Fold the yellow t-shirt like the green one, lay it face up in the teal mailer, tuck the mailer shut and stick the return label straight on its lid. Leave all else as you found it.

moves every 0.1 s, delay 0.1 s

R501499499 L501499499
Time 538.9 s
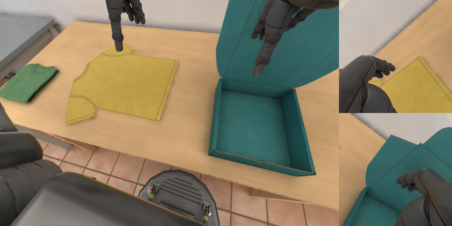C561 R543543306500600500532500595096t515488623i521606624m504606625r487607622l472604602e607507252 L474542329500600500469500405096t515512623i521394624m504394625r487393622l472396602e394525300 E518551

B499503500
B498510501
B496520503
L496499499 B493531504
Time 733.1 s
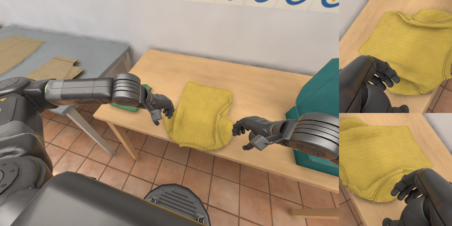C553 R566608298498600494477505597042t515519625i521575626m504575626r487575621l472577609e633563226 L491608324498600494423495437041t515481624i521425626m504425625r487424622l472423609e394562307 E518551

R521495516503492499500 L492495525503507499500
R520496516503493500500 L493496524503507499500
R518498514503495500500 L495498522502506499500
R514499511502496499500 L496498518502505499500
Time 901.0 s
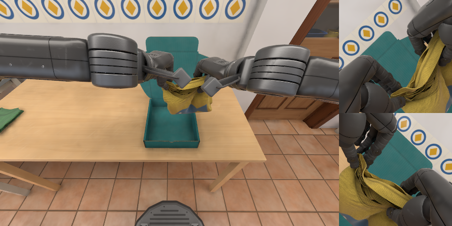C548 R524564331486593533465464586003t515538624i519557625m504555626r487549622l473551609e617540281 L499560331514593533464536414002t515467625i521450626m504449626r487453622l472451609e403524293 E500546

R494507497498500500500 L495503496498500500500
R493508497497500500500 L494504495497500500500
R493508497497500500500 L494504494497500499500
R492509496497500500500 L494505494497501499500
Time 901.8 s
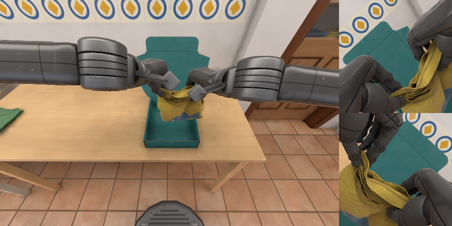C549 R518573329486596525465472589003t515538624i519557625m504555626r487549622l473551609e612542286 L494565327515596525464529411002t515467625i521450626m504450626r487453622l472451609e398526291 E500546

R492510496497500500500 L493506494497500500500
R492510497497500500500 L494505494497500500500
R493509497497500500500 L494504494497500500500
R493508497497500500500 L495504495497500499500
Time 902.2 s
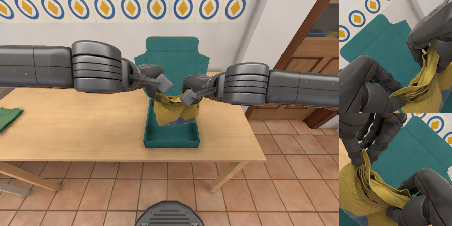C549 R515577327486597520465476591003t515538624i519557625m504555626r487549622l473551609e609543289 L492567325515597520464524410002t515467625i521450626m504450626r487453622l472451609e396528290 E500546

R494506497497500500500 L496503495497500499500
R495505497498500500500 L497502496
L498501497
hold
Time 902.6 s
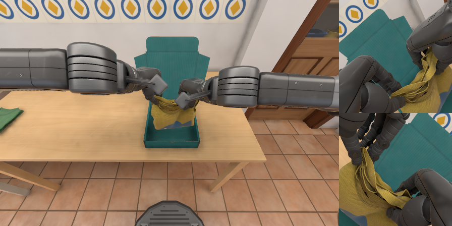C549 R513580327486598518465479591003t515538624i519557625m504555626r487549622l473551609e608544291 L491569324516597517464522409002t515467625i521450626m504450626r487453622l472451609e394529289 E500546

hold
hold
R500499499
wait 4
R500502500498500500500 L499502501498501500500
R499505502497500500500 L499505502496501500500
R499508503496500500500e498499501 L498509503495500501500
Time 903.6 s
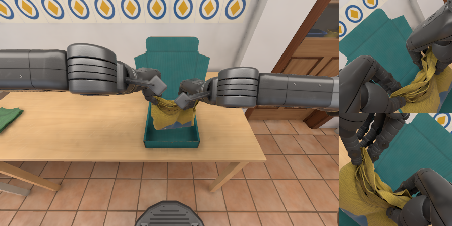C548 R513580327486598517465479591003t515538624i519557625m504555626r487549622l473551609e607544291 L490569324516597517464521409002t515467625i521450626m504450626r487453622l472451609e394529289 E500546

R499509503496500500500e498500501 L498510504496500501500
R499509503495500500500 L499511504495500500500
R498510503495500500500 L499511504494500500500
R499512503495501500500 L499512505493500501500
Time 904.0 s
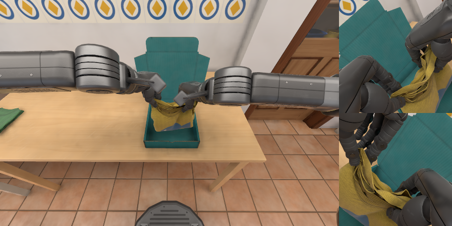C548 R512585329486599510465486593003t515537624i519556625m504555626r487549622l473551609e606546292 L490575326515598508464513408002t515467625i521450626m504450626r487453622l472451609e394532290 E500546

R499513503495500500500 L498513506494500501500
R499513503494500500500 L499514505493500501500
R499513502494500500500 L499515504493500500500e501504502
R499513502494500500500 L499516504495500500500
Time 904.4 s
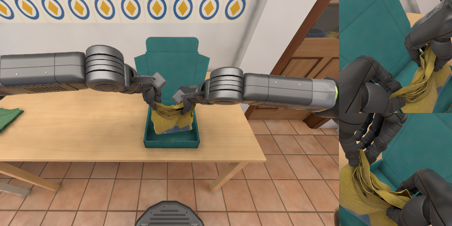C548 R512591330486599502465494594003t515537624i519556625m504555626r487549622l473551609e605549292 L489581328514599498463503407002t515467625i521450625m504450626r487453622l472451609e395535291 E500546

R499514502495500500500 L498516504497500500500
R499515502496500500500 L499516504497500500500
R499516501497500500500 L499517504497500500500
R499515501497500500500 L499517504497500500500
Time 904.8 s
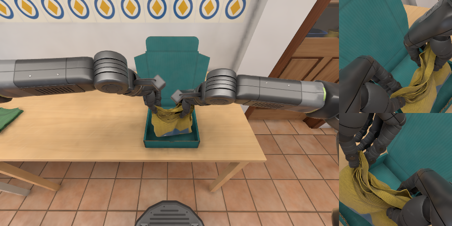C549 R511597331486599495465500594003t515537624i519556625m504555626r487549622l473551609e605552293 L489588330514599492463498407002t515467625i521450625m504450626r487453622l472451609e396538292 E500546

R499515500497500500500 L499516504497500500500
R499514501497500500500e499504501 L500513506
R500514501497500500500 L500512507
R500512502 L501510509
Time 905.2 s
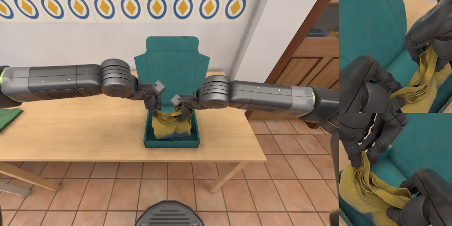C549 R511604331486599490465504594003t515537624i519556625m504555626r487549622l473551609e604554294 L489595332514598489463495407002t515467625i521450625m504450626r487453622l472451609e396542293 E500546

R501511503 L501510509
R501509506 L500509510
R501508508 L500508511
R500507508 L500506511
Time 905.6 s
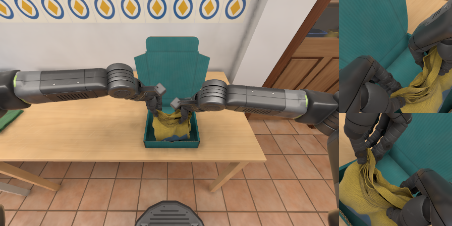C549 R511609333486598489465505594003t515537624i519556625m504555626r487549622l473551609e603557294 L489599337514598489463495407002t515467625i521450625m504450625r487453622l472451609e398544295 E500546

R501506508i501482493 L501505511
R501505507 L501504510
R501504506 L501503508e505498503
R500502504t503530486 L500502504e504497502
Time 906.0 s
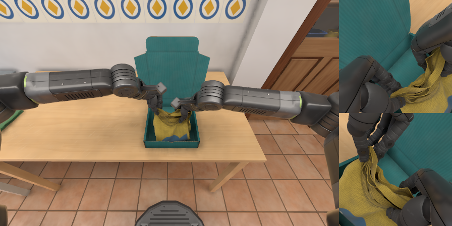C549 R512612337486598489465505594003t516537624i520556626m504555626r487549622l473551609e602558294 L489602342514598489463495407002t515467625i521450625m504450626r487453622l472451609e399545296 E500546

Ri499482492 Le502500501
hold
Rm500490495
L500498499
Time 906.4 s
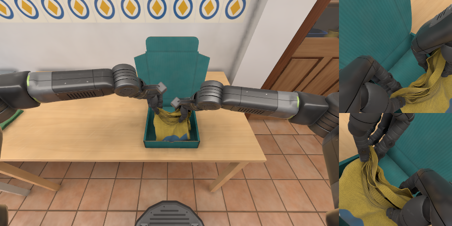C549 R512612338486598489465505594003t515537624i518556625m504554626r487549622l473551609e602558294 L489602342514598489463495407002t515467625i521450625m504450625r487453622l472451609e400545296 E500546

hold
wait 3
R500498498
R500495498 L500495497
R500491497 L500490495
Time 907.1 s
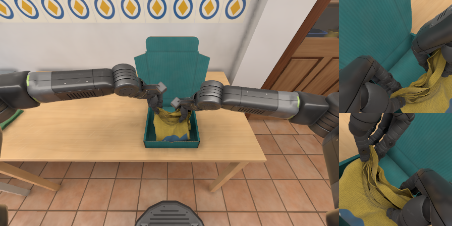C549 R512612338486598489465505594003t515537624i518556625m503554625r487549622l473551609e602558294 L489602342514598489463495407002t515467625i521450625m504450625r487453622l472451609e399545296 E500546

R499488495 L500486493
R499487494 L500485492
R500487493 L500485490500499500500
R500487491 L499486488
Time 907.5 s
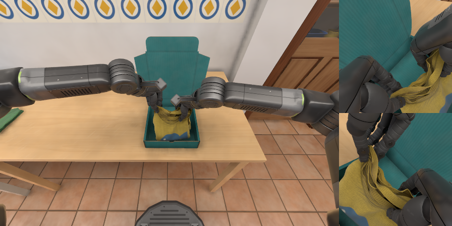C549 R511607336486598490465505594003t515537624i518556625m503554625r487549622l473551609e603556294 L489596339514598489464495407002t515467625i521450625m504450626r487453622l472451609e398542295 E500546

R500488490500501500500 L499487486
R499489488 L500489485
R499490486e502492499 L500490483
R499491485 L499491481
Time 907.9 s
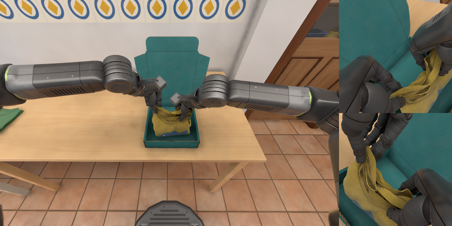C549 R511603331486598490466505594003t515537624i518556625m503554625r487549622l473551609e604554294 L489592334514598490464495407002t515467625i521450625m504450626r487453622l472451609e397540293 E500546

R500494485 L499493481
R500497485 L500496482
R500501486 L500500483e497495497
R500503488 L500503485e499497498
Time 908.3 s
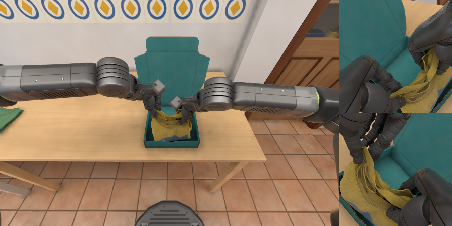C549 R511602326486599490466505594003t515537624i518556625m503554625r487549622l473551609e605553293 L489590326514598490464495407002t515467625i521450625m504450625r487453622l472451609e395538292 E500546

R500505489 L500505488
R500505491 L500505490
R500504494 L500504493
hold
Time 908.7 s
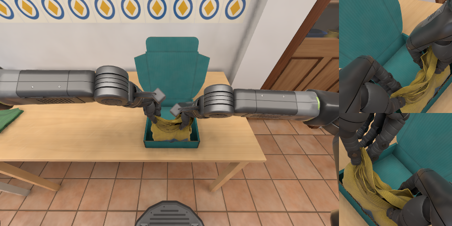C548 R511604322486598490466505594003t515537624i518556625m503554625r487549622l473551609e605554293 L489593322514598490464495407002t515467625i521450625m504450625r487453622l472451609e394539292 E500546

hold
hold
hold
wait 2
R500501501 L500501502
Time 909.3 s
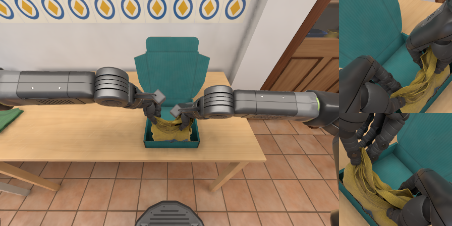C549 R511604322486598490466505594003t515537624i518556625m503554625r487549622l473551609e605554293 L489593322514598489464495407002t515467625i521450625m504450625r487453622l472451609e394539292 E500546

R500502504 L500503505
R500503505 L500504507
R500503505 L500504508
R499504505501499500500 L500505509
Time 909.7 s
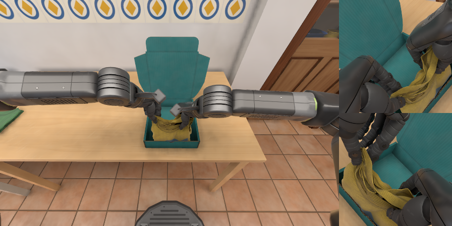C549 R511606324486598490466505594003t515537624i518556625m503554625r487549622l473551609e605555293 L489595325514598489464495407002t515467625i521450625m504450625r487453622l472451609e395540292 E500546

R500505506 L500505509
R500505507 L500506509
R500505507 L500507511
R500506507 L500508511
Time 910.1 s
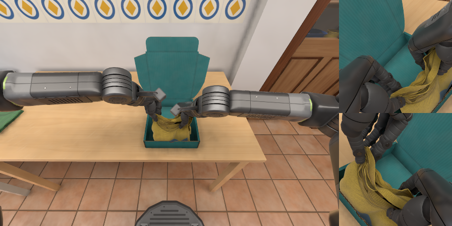C549 R511608327486599490465504594003t515537624i518556625m503554625r487549622l473551609e604557293 L489598330514598489464495407002t515467625i521450625m504450625r487453622l472451609e396543293 E500546

R501506508 L500507512
R501506508 L501507512501500500500
R501506508 L501508512
R501507508 L501509512
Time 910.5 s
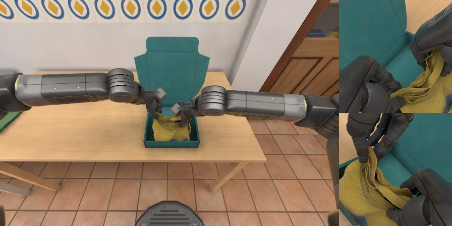C549 R511611331486599490465504594003t515537624i518556625m503554625r487549622l473551609e604558293 L489601335514599490464495407002t515467625i521450625m504450626r487453622l472451609e397545295 E500546

R501507509 L501509513
R501507509 L500510513
R501507510 L501510513501500500500e506503504
R501508509501500500500 L501510513
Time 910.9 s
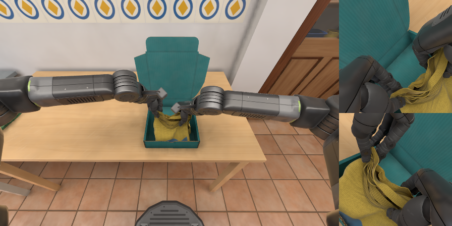C549 R512615335486599490465504594003t515537624i518556625m503554625r487549622l473551609e603560293 L489606341514599490464496407002t515467625i521450625m504450626r487453622l472451609e399547296 E500546

R501508509 L501510513502500500500
R501508509501500500500 L500511512
R500507510502500500500e497501502 L501511512
R500508509 L501511512502500500500
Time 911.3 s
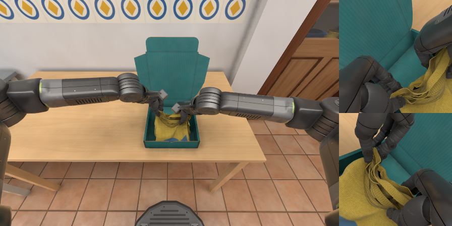C548 R512619340486599492465503594003t515537624i518556625m503554625r487549622l473551609e602562294 L490611347514599491464497407002t515467625i521450625m504450626r487453622l472451609e402550298 E500546

R501507509 L501511512
R502508509501500500500 L501511512502500500500
R501507509502500500500 L501511512503500500500
R501507509503500500500 L501511512503500500500
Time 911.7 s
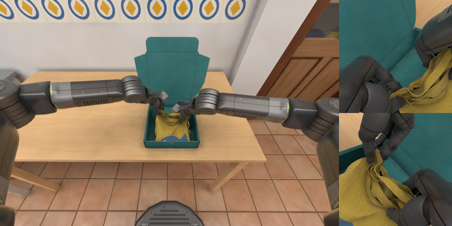C549 R512622344486599494465501594003t515537624i518556625m503554625r487549622l473551609e601563294 L490616353514599494464500407002t515467625i521450625m504450626r487453622l472451609e404553299 E500546

R501506509504501500500 L500510512503500500500
R501507508 L500510511503500500500
R501507508503500500500 L501511510503500500500
R501506508503500500500 L501510511504500500500
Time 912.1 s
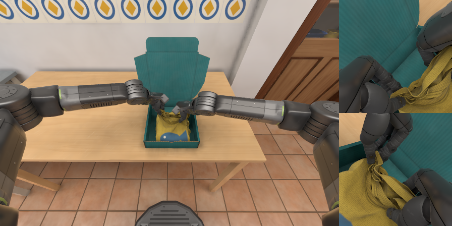C549 R513626348486599498465497594003t515537624i518556625m503554625r487549622l473551609e600566294 L491621358514599498464503407002t515467625i521450625m504450626r487453622l472451609e406557300 E500546

R501505508504500500500 L501509510
R501505508503500500500 L500509509503500500500e506504503
R501505507503500500500 L501509508503500500500
R500505507503500500500 L500508508504500500500
